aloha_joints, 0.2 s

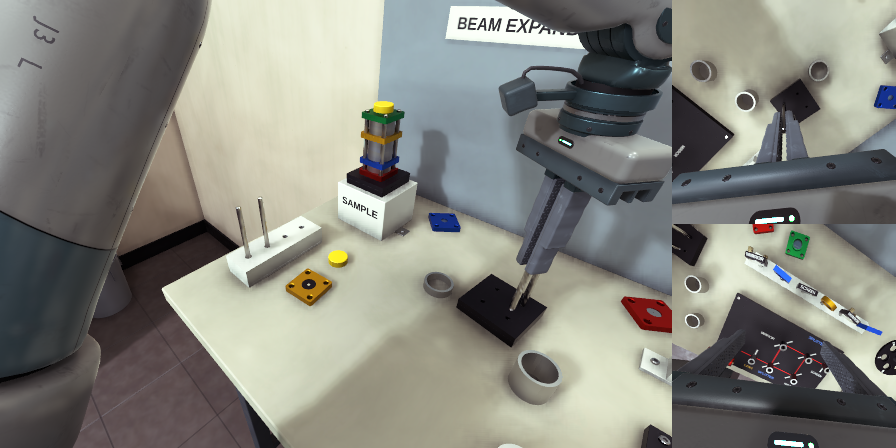R joints 6 134 21 117 140 -90 34, 365 -374 239, 0 0 -100, 0 -100 0, 128. L joints 139 1 -121 92 -37 70 9, 512 -73 131, 0 0 -100, 84 54 0, 7. Torso joints 514. Base. Head 23 35. Camera 135 32 397, 76 32 -57, 39 -92 0
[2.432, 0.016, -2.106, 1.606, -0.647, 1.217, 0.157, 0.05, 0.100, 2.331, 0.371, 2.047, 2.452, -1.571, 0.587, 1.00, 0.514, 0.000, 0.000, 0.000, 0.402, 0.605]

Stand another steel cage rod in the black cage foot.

[2.424, 0.015, -2.120, 1.644, -0.670, 1.167, 0.186, 0.00, 0.101, 2.330, 0.371, 2.048, 2.452, -1.571, 0.587, 1.00, 0.514, 0.000, 0.000, 0.000, 0.401, 0.605]
